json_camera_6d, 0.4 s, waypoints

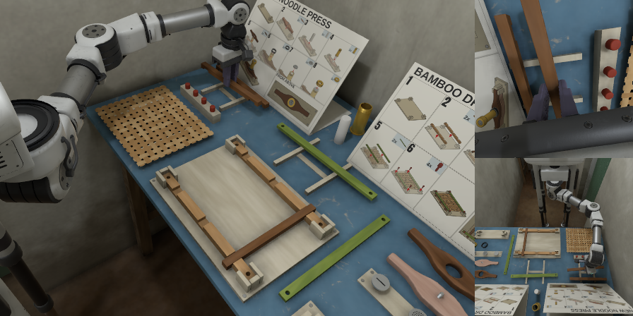R -22 -236 1171, -7 70 71, -73 45 -51, 17. Base. Camera 739, 7 -70 -71
{"arm": {"position": [-0.022, -0.236, 1.171], "rotation": [0.675, 0.560, -0.481, -0.735, 0.448, -0.509], "gripper": 0.017}, "base": [0.000, 0.000, 0.000]}

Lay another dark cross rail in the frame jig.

{"arm": {"position": [-0.010, -0.145, 1.063], "rotation": [0.941, 0.278, -0.190, -0.331, 0.655, -0.679], "gripper": 0.000}, "base": [0.000, 0.000, 0.000]}
